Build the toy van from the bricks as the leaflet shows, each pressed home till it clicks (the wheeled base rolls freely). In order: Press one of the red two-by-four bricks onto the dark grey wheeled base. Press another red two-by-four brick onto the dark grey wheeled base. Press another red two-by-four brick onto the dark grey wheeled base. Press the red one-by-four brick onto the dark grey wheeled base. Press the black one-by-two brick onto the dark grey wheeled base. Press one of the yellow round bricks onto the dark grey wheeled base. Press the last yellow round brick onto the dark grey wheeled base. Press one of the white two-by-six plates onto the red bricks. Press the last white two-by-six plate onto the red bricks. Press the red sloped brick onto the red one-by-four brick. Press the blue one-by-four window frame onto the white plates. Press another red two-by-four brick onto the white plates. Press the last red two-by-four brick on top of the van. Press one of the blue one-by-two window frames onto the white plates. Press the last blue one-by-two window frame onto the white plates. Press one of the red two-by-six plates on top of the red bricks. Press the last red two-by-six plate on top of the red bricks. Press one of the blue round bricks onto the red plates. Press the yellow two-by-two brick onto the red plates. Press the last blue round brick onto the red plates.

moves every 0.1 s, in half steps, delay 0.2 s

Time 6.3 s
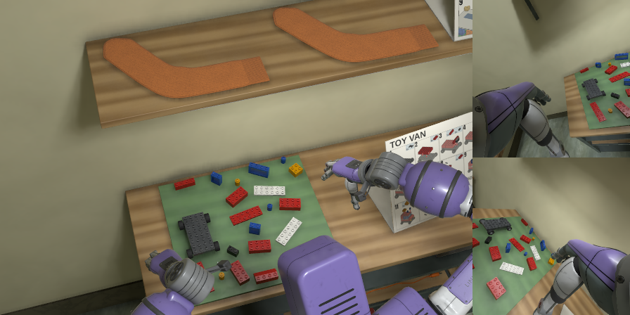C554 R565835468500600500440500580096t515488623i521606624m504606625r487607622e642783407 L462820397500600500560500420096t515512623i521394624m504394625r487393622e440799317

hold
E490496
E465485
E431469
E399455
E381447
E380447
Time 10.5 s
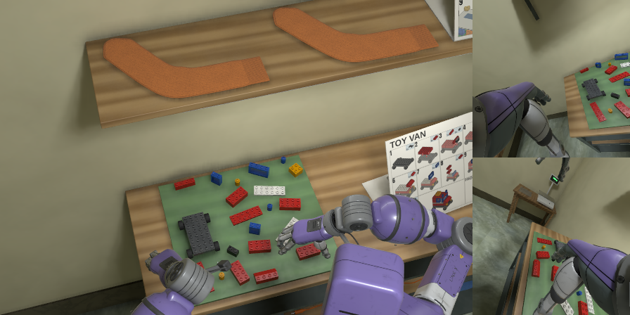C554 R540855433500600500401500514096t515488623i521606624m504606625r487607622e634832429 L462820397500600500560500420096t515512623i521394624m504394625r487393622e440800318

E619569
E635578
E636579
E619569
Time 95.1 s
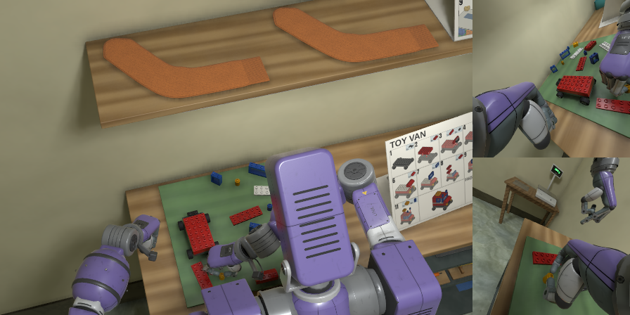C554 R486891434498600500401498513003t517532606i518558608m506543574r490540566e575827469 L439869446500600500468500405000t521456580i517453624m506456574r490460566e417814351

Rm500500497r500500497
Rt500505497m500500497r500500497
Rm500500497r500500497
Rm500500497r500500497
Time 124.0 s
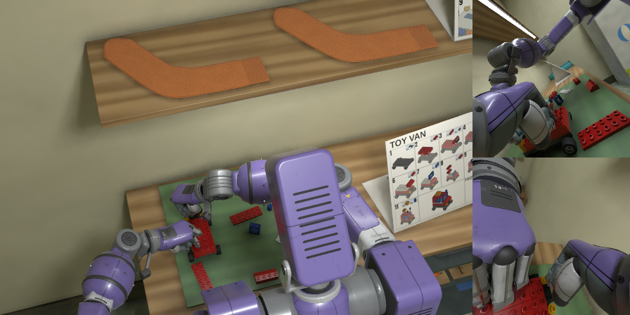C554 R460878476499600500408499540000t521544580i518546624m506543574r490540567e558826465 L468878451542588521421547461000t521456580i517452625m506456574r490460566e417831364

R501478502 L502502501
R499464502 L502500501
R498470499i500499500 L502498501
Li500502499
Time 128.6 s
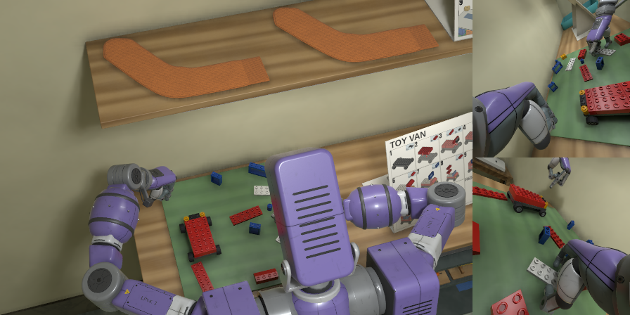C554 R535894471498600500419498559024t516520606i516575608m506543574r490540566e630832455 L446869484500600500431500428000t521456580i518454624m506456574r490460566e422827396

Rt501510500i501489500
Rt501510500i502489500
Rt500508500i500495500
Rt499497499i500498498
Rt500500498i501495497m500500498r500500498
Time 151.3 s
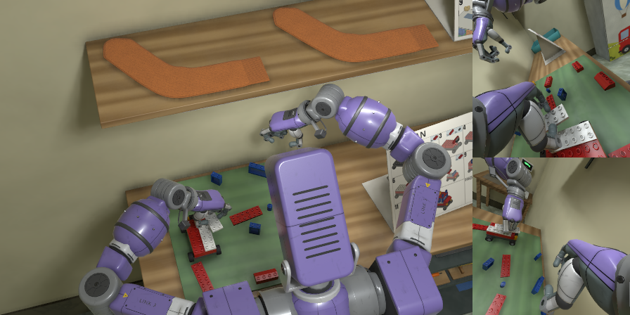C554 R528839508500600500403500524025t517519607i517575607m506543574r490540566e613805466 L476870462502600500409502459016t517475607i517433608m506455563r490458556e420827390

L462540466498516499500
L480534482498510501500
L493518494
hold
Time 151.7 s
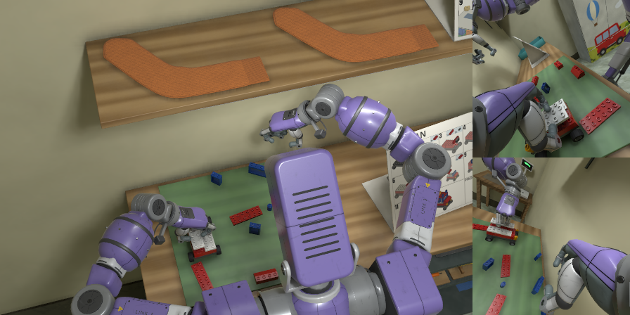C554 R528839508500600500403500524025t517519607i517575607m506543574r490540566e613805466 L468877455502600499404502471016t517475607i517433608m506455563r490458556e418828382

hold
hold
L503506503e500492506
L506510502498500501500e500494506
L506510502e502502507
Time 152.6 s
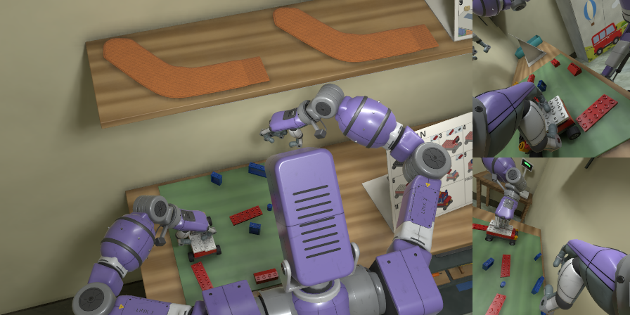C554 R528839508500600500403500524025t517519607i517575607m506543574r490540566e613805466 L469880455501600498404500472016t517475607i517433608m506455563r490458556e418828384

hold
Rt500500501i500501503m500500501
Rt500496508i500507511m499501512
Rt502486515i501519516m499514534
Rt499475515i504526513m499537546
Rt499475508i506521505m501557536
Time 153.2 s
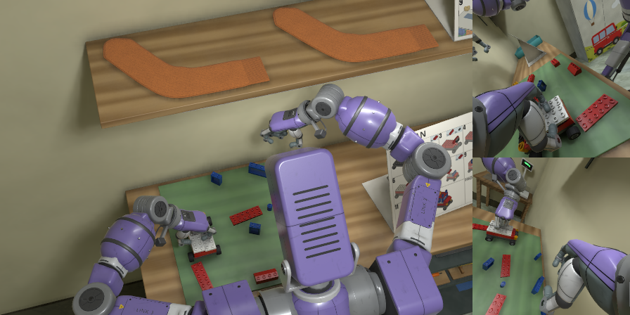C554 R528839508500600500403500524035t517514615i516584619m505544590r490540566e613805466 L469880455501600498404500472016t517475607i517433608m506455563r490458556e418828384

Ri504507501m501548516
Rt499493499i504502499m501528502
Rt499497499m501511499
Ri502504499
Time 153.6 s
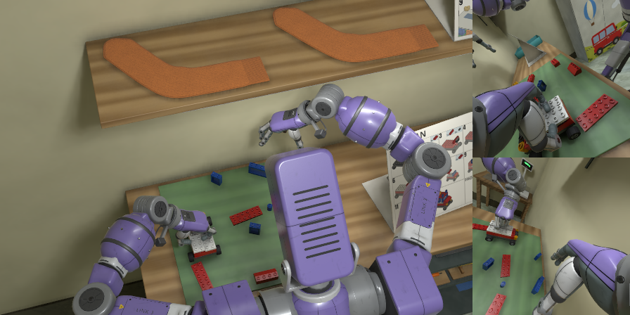C554 R528839508500600500403500524096t516489623i523602626m506604625r490540566e613805466 L469880455501600498404500472016t517475607i517433608m506455563r490458556e418828384

Lt500497499i500504499
Lt500501500i500501500
Li500499500
Lt500502500i500498500
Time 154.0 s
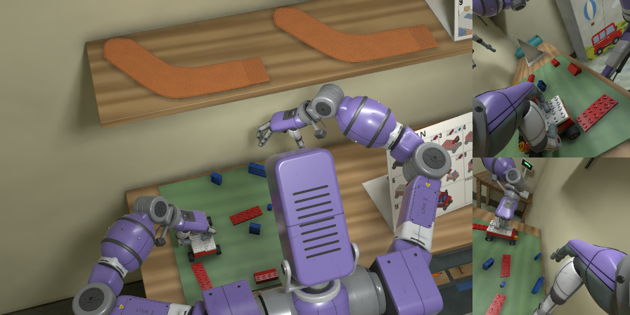C554 R528839508500600500403500524096t515488623i524605625m507606625r490540566e613805466 L469880455501600498404500472016t517475607i517433608m506455563r490458556e418828384

Lt500503500i500497500
Lt500503500i500496500
Lt499504500i499492500m500501504r500501504
Li499492500m500501507r500501505
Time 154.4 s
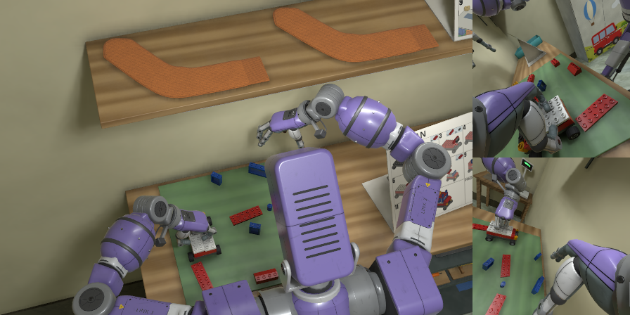C554 R528839508500600500403500524096t515488623i524605625m507606625r490540566e613805466 L469880455501600498404500472020t517478607i517431608m506455563r490458556e418828384

Lm500502507r500501505
Li499496500m500500506r500501506
R490506491500506500500t500510501i500494500m500494500 Lm500500504
R474514476499514502500t500516501i500488500m500488500 Lm500499503
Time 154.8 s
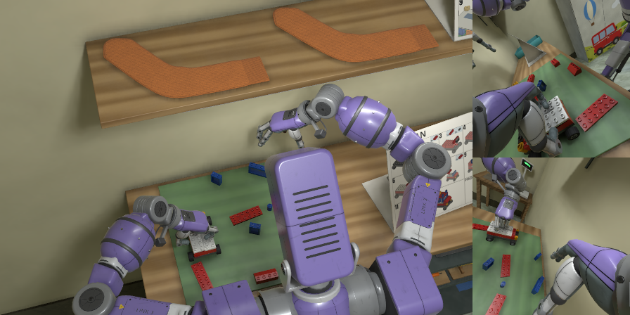C554 R528839508500600500403500524096t515488623i524605625m507606625r490540566e613805466 L469880455501600498404500472026t516481607i516423608m506457571r490459562e418828384

R452520457501524502500t500515501i500487500m500487500 Li500502500r500500502
R435524444501532502500t499513500i500488500m500488500 Li500503500m500500501r500500501
R423524434501538502500t499513500i500487500m500488500 L500494500
R422524432501538502500t500514500i500487500m500488500 L500482500i500502500
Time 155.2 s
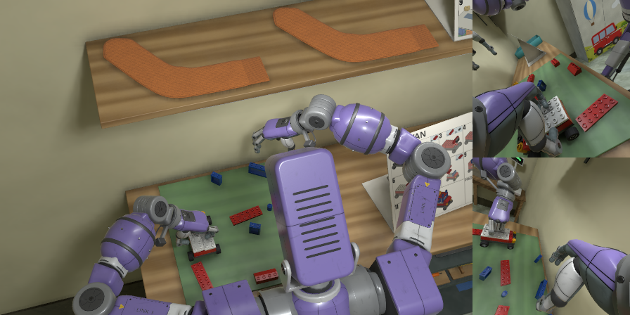C554 R519842501499600501408499538071t515505624i524590625m507592625r490540566e611804466 L469880455501600498404500472026t516481607i516423608m506456574r490460566e418828384

R420522429501540504500t500505500i500489500m500488500e440478512 L493476510500494500500
R422522432501540504500t500503500i500495500m500495500e424476512 L480480527500484500500
R420522431501540502500t500502500i500497500m500495500 L464484546502474501500
R418522431501540502500t500503500m500496500 L453482562502468501500
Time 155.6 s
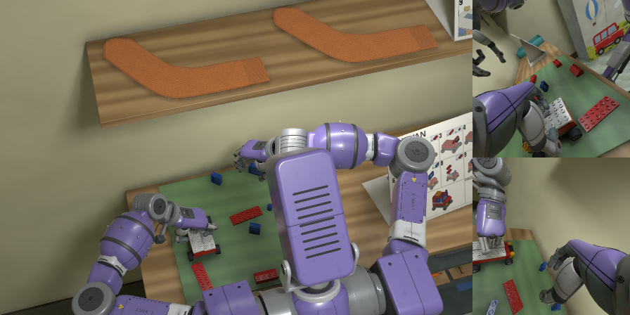C554 R503847487498600503422497562047t515515624i524576625m507578625r490540566e599800469 L467877457501600498406500467025t516481607i516425608m506457574r490460566e418827384

R420524431501540502500i500498500m500498500 L450482567502464501500
R422526432501540502500t501512498i499493499m500494499r500501498 L450482567502464501500
R424530432503540503500t500503500i500499500m500498500r500501500e374502481 L450480567502464501500e506486524
R425538435503538503500t500499500i500502500m500500501r500500501e375508471 L450480567501464502500e508484531
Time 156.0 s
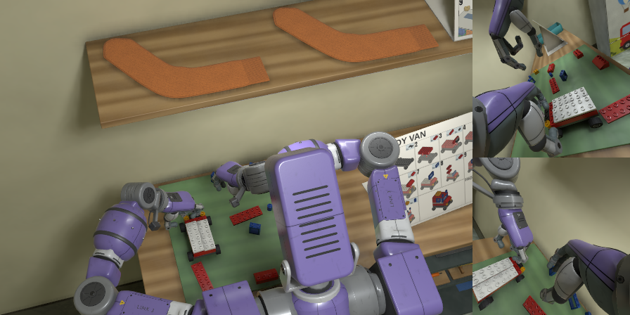C554 R486852473497600505442495581038t515520624i523573625m507575625r490540566e576799469 L457873470501600499416500445025t516481607i516425608m506457574r490460566e419827388

R430548438503534503500m500502501e383536467 L455482562501468502500e507490519
R437564445501530502500e397582468 L462486552501478502500
R451566459502522501500e427596473 L474492534
R472564475500516500500e453588476 L489496518502498501500
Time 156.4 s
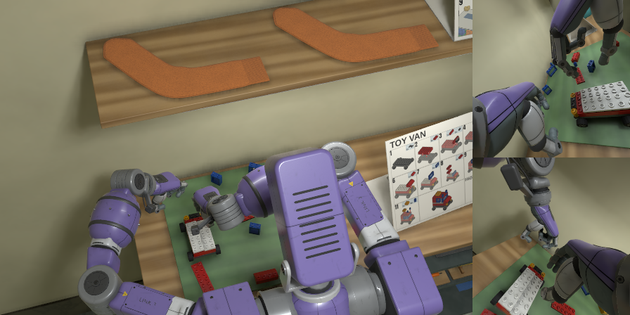C554 R472862460497600507464492593040t515520624i523575625m507574626r490540566e552807463 L448869482501600499430500429025t516481607i516425608m506457574r490460566e421825395

R488544490e479558486
R497522497
R500506500502500501500
hold
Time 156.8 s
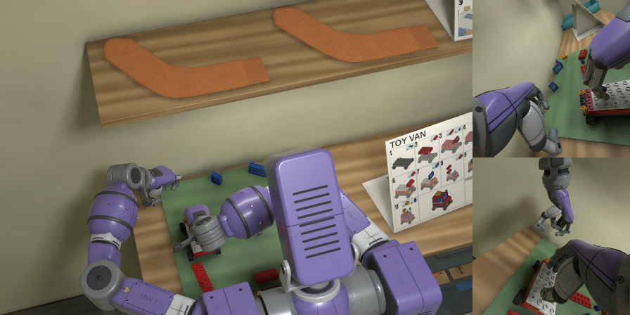C554 R468871457498600507471492595040t515519624i524575625m507574626r490540567e546820460 L446869485500600500431500428025t516481607i516425608m506457574r490460566e422824396

hold
R498510501500502500500
R495520503498502499500e495526495
R495522503e499532496
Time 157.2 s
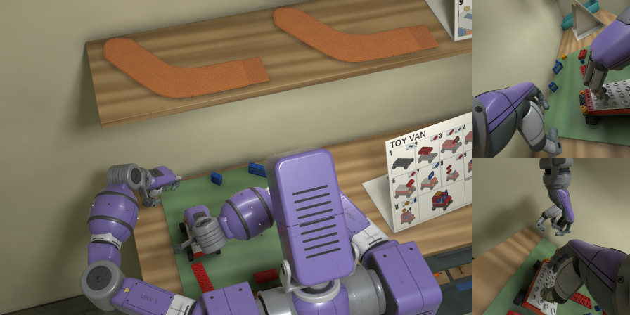C554 R468872457498600508472491595040t515519624i524575625m507574626r490540567e545820460 L446869485500600500431500428025t516481607i516425608m506457574r490460566e422824396

R499516502e502526499
R502510501
R502508501
R502514501
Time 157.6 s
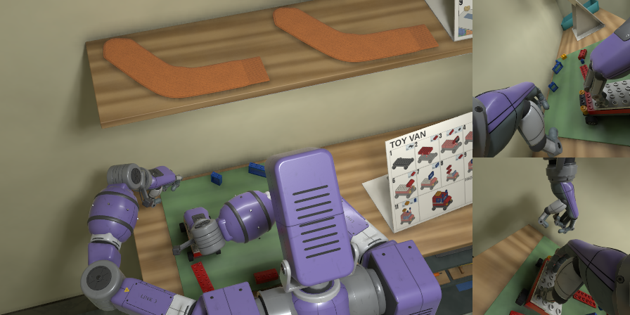C554 R467875457498600507472492596040t515519624i523575625m507574625r490540567e545825459 L446869485500600500431500428025t516481607i516425608m506457574r490460566e422824396

R502522501t500499501m500501500 L500500500
R502530501
R502534501e502530494
R502534501
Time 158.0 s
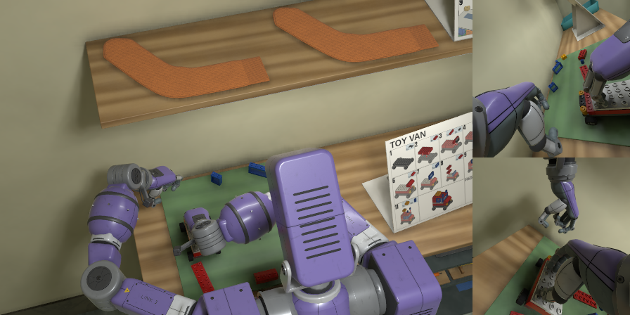C554 R467876457497600508472491596040t515520624i523575625m507575624r490540567e546826459 L447869484500600500431500428025t516481607i516425608m506457574r490460566e422824396

R502534499t500498500i500500501
Rm499500501
R502534501
R501532502493500496500t500496501i501499500
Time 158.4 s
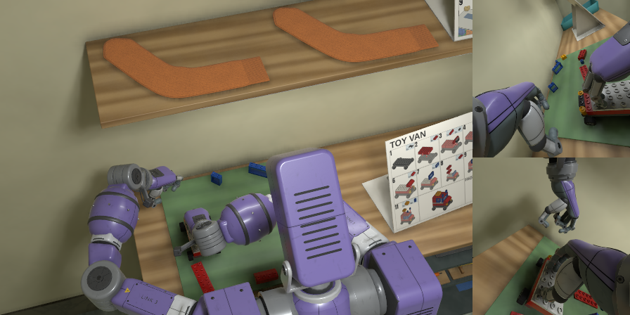C554 R467876457497600508472491596040t515521624i523576625m506576625r490540567e546828459 L447869484500600500431500428025t516481607i516425608m506457574r490460566e422824396

R501530502489500495500i501498500m500499501
R502528501489500495500
R502530499491500495500t501497501i501500501
Rm500502502
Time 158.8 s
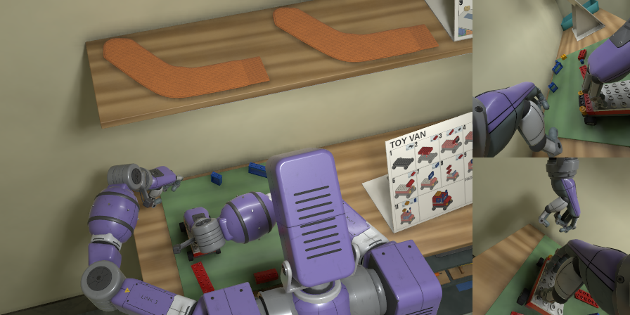C554 R467876458497600505472495596040t515518625i523573625m506573624r490540567e546828459 L447869484500600500431500428025t516481607i516425608m506457574r490460566e422824396

R502528499t501500500
R503522497499500498500i501503502m500504503
R503514497502500499500t501501500i501504502m500505503
R503510497502500499500i501504501
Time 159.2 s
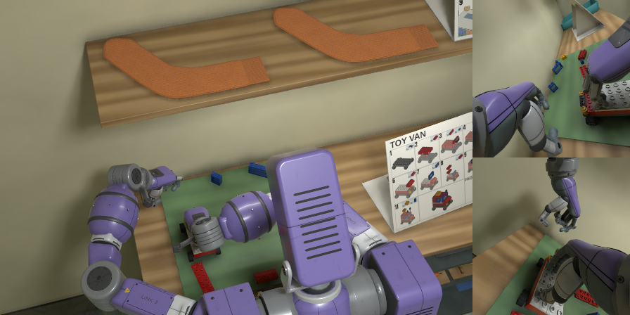C554 R467876458497600505472494596040t515517625i523572625m506572625r490540567e546828459 L447869484500600500431500428025t516481607i516425608m506457574r490460566e422824396

R502506499502500499500t501500500i501504500m500504502
R502504501i501502500
R502502501i500499499
R502498501i499498499
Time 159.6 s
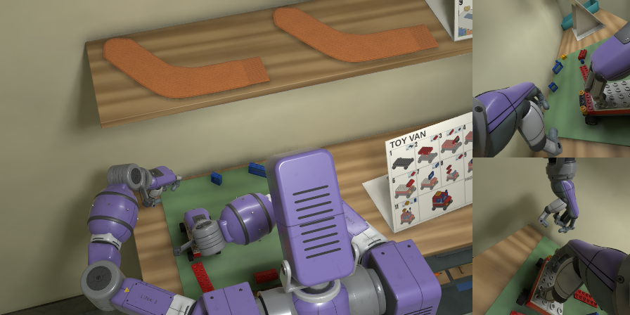C554 R467876457497600508472491596041t515519625i525577626m506575626r490540567e546828459 L446869485500600500431500428025t516481607i516425608m506457574r490460566e422824396

R502490501m500503500
R500480500t500499500m500501499
R500474500t499500500m500498499
R501482498m500497499
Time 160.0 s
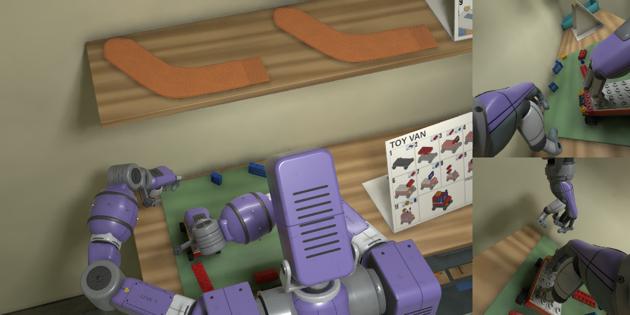C554 R468874457497600508472492596042t516518625i524575625m506578626r490540567e546827459 L446869485500600500431500428025t516481607i516425608m506457574r490460566e422824396

R500492500m500498499
hold
hold
R510488495500486500500t500497500i500503500m500503500e517486513 L481500495
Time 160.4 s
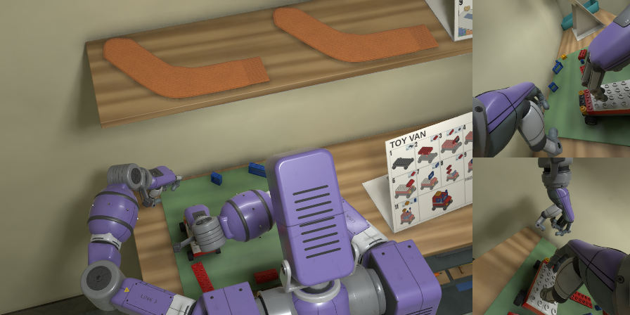C554 R468871457497600507472492596041t515518625i524575625m506575625r490540567e546826459 L446869485500600500431500428025t516481607i516425608m506457574r490460566e422824396

R522478490498470499500t500492500i500509500m500508500e538480526 L460500488
R535478487498464499500t500487500i500514500m500513500 L440500483
R540484482498462499500t500487500i500513500m500513500 L433500481
R543492481499462498500 L440502483
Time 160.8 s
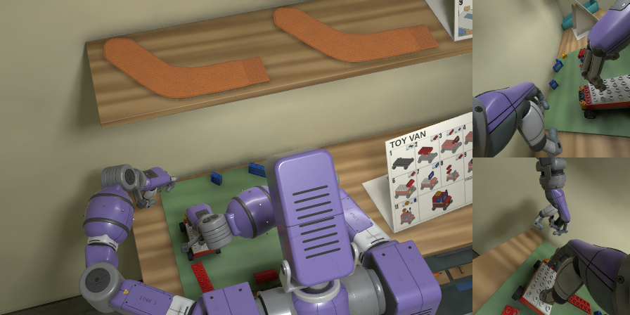C554 R472868456497600506457493590056t515511625i524583625m506583625r490540567e552823463 L439869483500600500431501428025t516481607i516425608m506457574r490460566e421824394

R543496479497462497500 L452500486
R543500481497462497500 L475500493
R543504481498462499500e565494519
R543504481498462499500e563496514 L500502500
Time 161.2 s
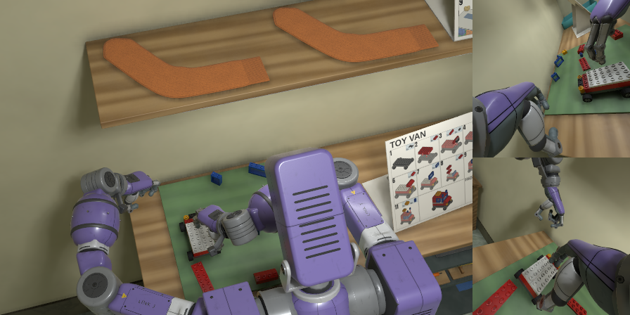C554 R482867451496600504431494573073t515503625i524591625m506591625r490540567e565823468 L429869480501600500431501428025t516481607i516425608m506457574r490460566e420824392

R543504479499464498500e561498511
R543506481499464498500e562498509
R543508481499462498500
R541510480497462497500
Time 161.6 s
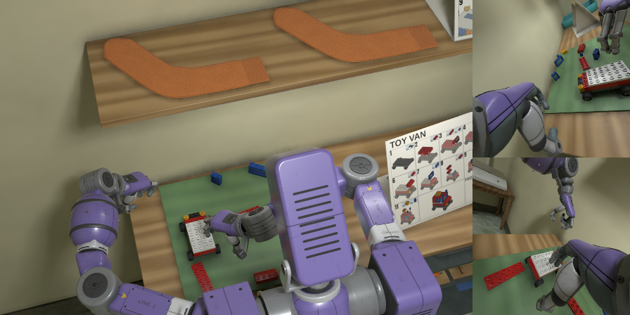C554 R489868447496600503417495555073t515503625i524591625m506591625r490540567e578822470 L429869480500600500431501428025t516481607i516425608m506457574r490460566e420824392

R543510481497462497500
R540512482499464498500
R541512480499462498500
R541514480499462498500
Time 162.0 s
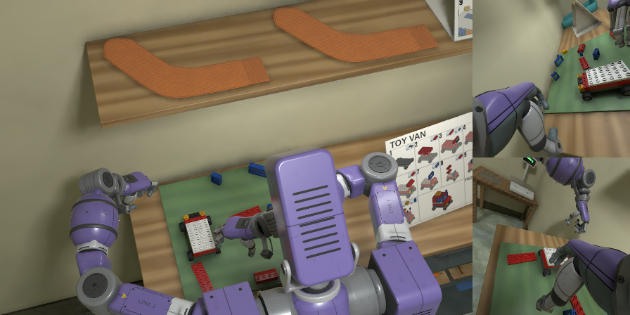C554 R499870443497600501404497527073t515503625i524591625m506591625r490540567e590823471 L429869480500600500431500428025t516481607i516425608m506457574r490460566e420824392

R540514482499464498500
R540516482499464498500
R540518482499462498500e543488494
R543526479501462498500
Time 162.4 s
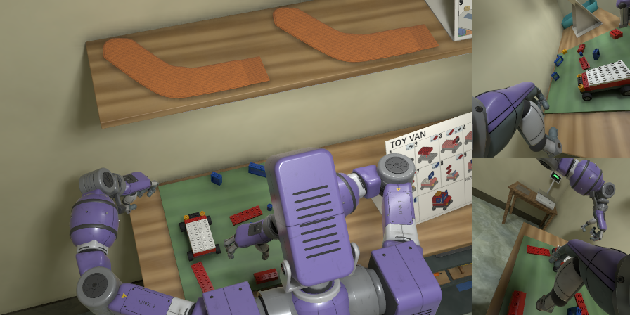C554 R507873439499600500400499504073t515503625i524591625m506591625r490540567e600822470 L429869480500600500431500428025t516481607i516425608m506457574r490460566e420824392

R543532479501466498500
R538540482499472498500
R526542489501478498500
R514528494500488500500 L500500500
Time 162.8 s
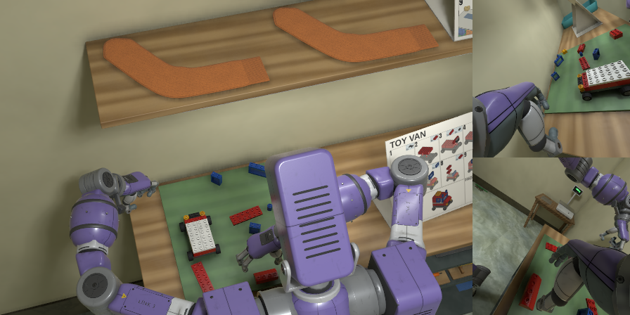C554 R515879435500600500402500480073t515503625i524591625m506591625r490540567e608823468 L429869480500600500431500428025t516481607i516425608m506457574r490460566e420824392

R505512497
hold
hold
R499514502
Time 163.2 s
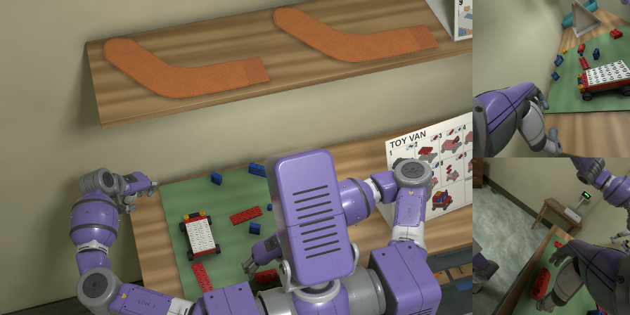C554 R517883434500600500403500475073t515503625i524591625m506591625r490540567e610825467 L429869480500600500431500428025t516481607i516425608m506457574r490460566e420824392

R499530502501500498500
R500536500
R500530500t500502500i500497500m500497500
R501522498t500507500i500491500m500492500
R500514500t500511500i500487500m500488500
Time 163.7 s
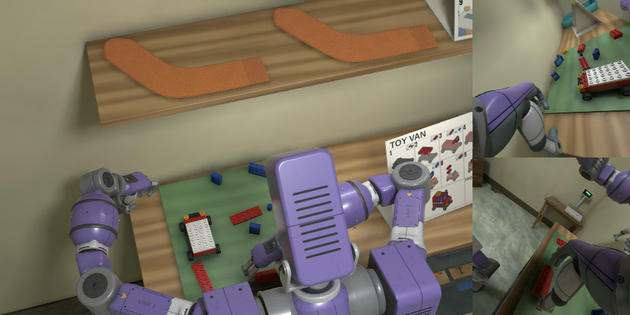C554 R517889434501600500403501475072t515503625i524590625m506590625r490540567e609828467 L429869480500600500431500428025t516481607i516425608m506457574r490460566e420824392

Rt500511500i500488500m500488500
Rt500499500i500499500m500499500
Rt500506500i500499500m500500499r500500498
Rt501513500i499497500m500497499r500500497
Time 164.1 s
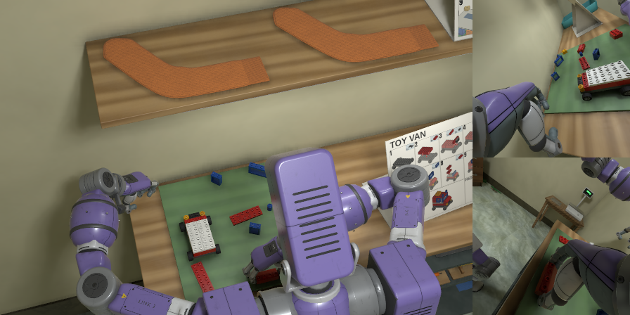C554 R517890434501600500403501475060t515507625i524582625m506582626r490540567e609830466 L429869480500600500431500428025t516481607i516425608m506457574r490460566e420824392

Rt501516499i499494500m500495499r500500497
Rm500494499r500500497
Rt501515499i500492499m500493499r500500497
Rt501514499i500491499r500500497
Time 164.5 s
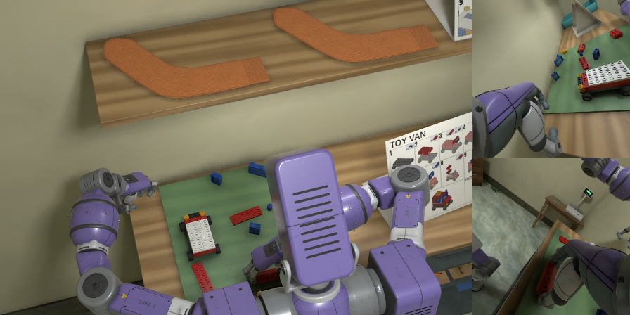C554 R517891434501600500403501475059t515509625i524583626m507583625r490540563e609830466 L429869480500600500431500428025t516481607i516425608m506457574r490460566e420824392

R498498501r500500497
R495480505
R487458511r500501497e487466509
R466444526
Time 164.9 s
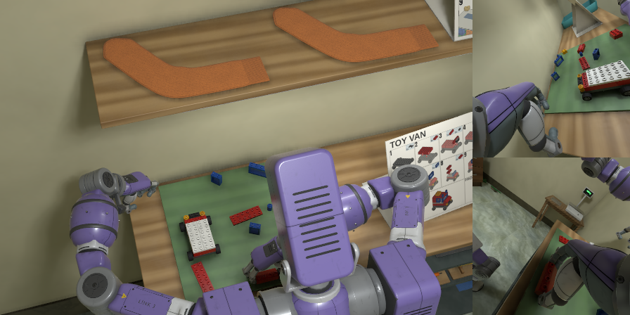C554 R516888435501600500403501475059t515509625i524582625m507583625r490540559e609829467 L429869480500600500431500428025t516481607i516425608m506457574r490460566e420824392

R446444543
R433450554r500501498
R427458558501498498500
R422464561
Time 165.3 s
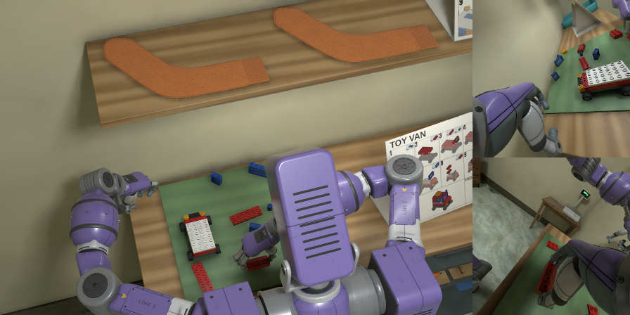C554 R507878442501600500403501475059t515509625i524582625m507583625r490542557e601821470 L429869480500600500431500428025t516481607i516425608m506457574r490460566e420824392

R422472563
R421478565e430490503
R421482565
R421486565502500501500
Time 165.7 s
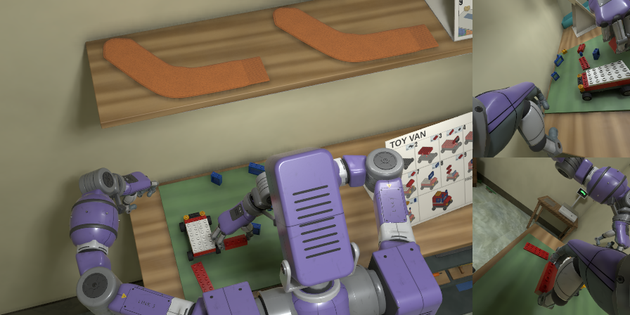C554 R491872455502600500404502474059t515509625i524582625m507583625r490542556e586818471 L429869480500600500431500428025t516481607i516425608m506457574r490460566e420824392

R421492565
R421500565
R427508560502500501500
R446520545
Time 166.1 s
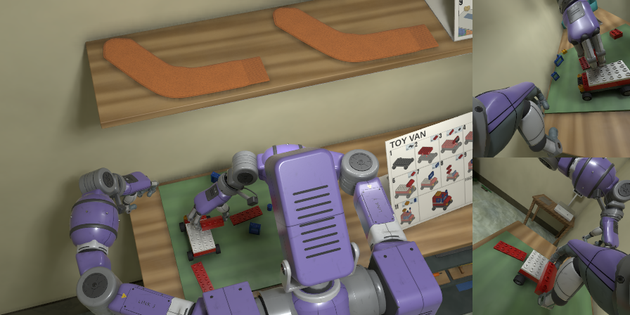C554 R475870469502600500404502473059t515509625i524582625m507583625r490542556e569819469 L429869480500600500431500428025t516481607i516425608m506457574r490460566e420824392

R466526530502500501500
R485522515
hold
hold
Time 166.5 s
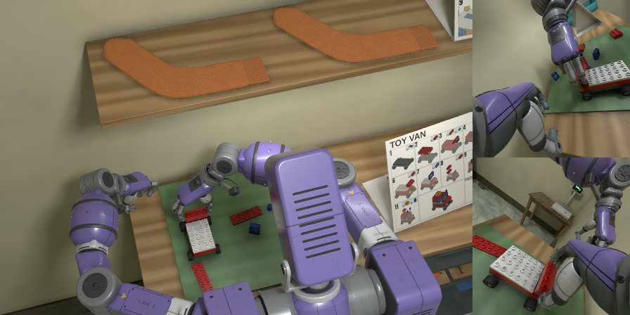C554 R466874475502600500404502473059t515509625i524582625m507583625r490542556e559823466 L429869480500600500431500428025t516481607i516425608m506457574r490460566e420824392

hold
R500506500
R499512498502502501500e499496502
R499514498
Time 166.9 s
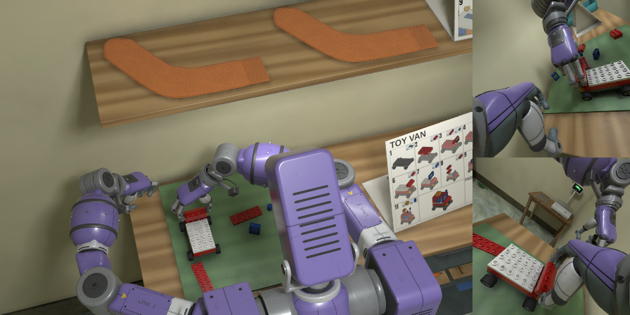C554 R466875475502600501404502473059t515509625i524582625m507583625r490542556e559823466 L429869480500600500431500428025t516481607i516425608m506457574r490460566e420824392

R500510500
hold
hold
hold
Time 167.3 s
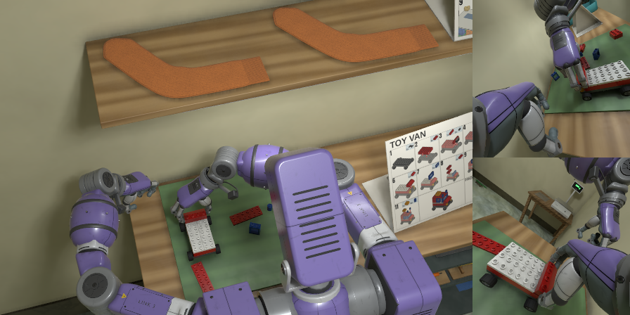C554 R466877475502600502403502474059t515509625i524582625m507583625r490542556e559823466 L429869480500600500431500428025t516481607i516425608m506457574r490460566e420824392

hold
R500504500t502519498i499490499m499491498r500501500
R499506502t503532494i498483498m499485497r500501501
R501510502t504542490i498479497m499480496
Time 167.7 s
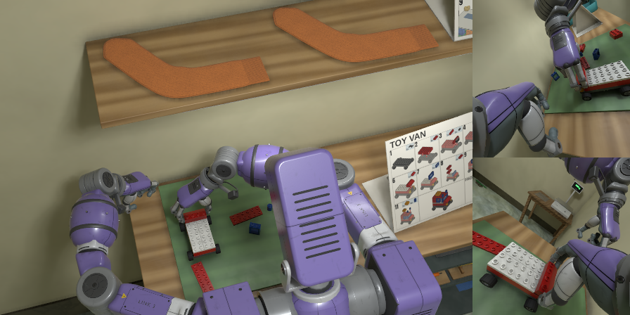C554 R466877475502600501403502474058t515509625i524582625m507583625r490542556e559823466 L429869480500600500431500428025t516481607i516425608m506457574r490460566e420824392

R501512502m499480495
R500514500t504543489i498477496m499478495
R500518500r500500499
R501522498
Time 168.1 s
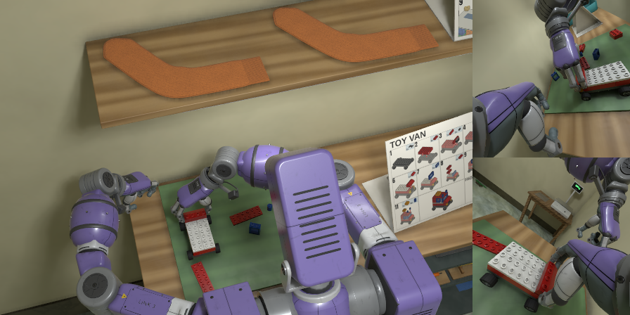C554 R466877476501600502404502474057t515510625i524582625m506582625r490543557e559824466 L430869480500600500431500428025t516481607i516425608m506457574r490460566e420824392

R502524501
R502528501
R502530501
R502528499
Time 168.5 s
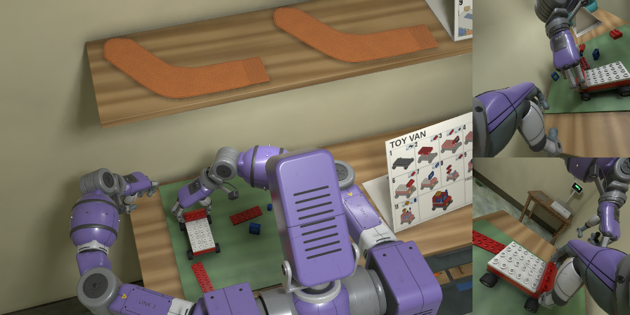C554 R466878476501600502404501474057t515510625i523581625m506582625r490543556e559824466 L430869480500600500431500428025t516481607i516425608m506457574r490460566e420824392

R502524499499500498500
R502514501
R502506501
R502504501
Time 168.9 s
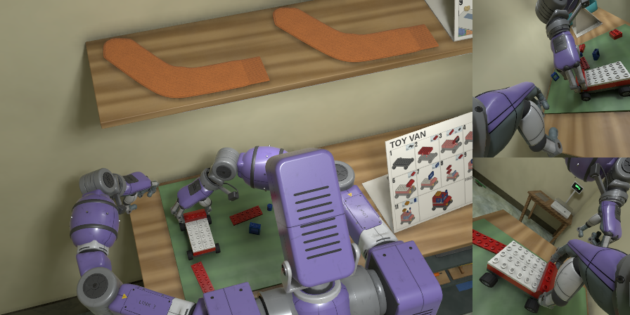C554 R466878475501600502404502474057t515509625i523581625m506582625r490543556e559824466 L430869480500600500431500428025t516481607i516425608m506457574r490460566e420824392

hold
hold
hold
hold
